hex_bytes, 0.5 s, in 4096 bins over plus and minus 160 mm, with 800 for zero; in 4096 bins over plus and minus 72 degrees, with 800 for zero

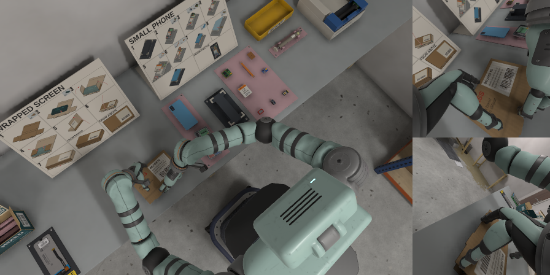R -132 1165 141, -7 100 4, -65 -1 -76, 81, tips 13 -11 103, 17 86 105, 4 90 105. L -228 1137 152, 34 91 -26, 19 -33 -92, 60, tips 13 10 103, 13 -89 104, 5 -37 63. Base. Camera 1984, 0 97 26, 100 0 0

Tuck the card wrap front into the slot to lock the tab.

8017F483E80080080000080080080080080080080080080087361C8D178E7258B83F87FB80E7FC800800800800800800800800800
